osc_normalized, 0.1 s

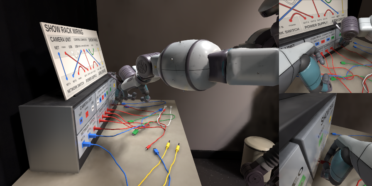R 951 -175 881, 38 12 -92, -3 -99 -14, 0, tips 25 43 133, 27 68 136, 9 56 79. L 782 117 1008, -16 -44 -88, -94 35 -1, 21, tips 24 -30 133, 25 -87 135, 9 -55 93. Base. Camera 698 960 1275, 8 -96 -26, -100 -8 -1

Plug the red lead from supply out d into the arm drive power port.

[0.000, 0.000, 0.000, -0.004, -0.006, -0.006, 1.00, 0.007, 0.038, -0.028, 0.009, -0.037, -0.031, 0.000, 0.000, 0.000, 0.000, 0.000, 0.000, 0.000, 0.000, 0.000, 0.64, 0.000, 0.000, 0.000, 0.000, 0.000, 0.000, 0.000, 0.000, 0.000, 0.000, 0.000, 0.000]
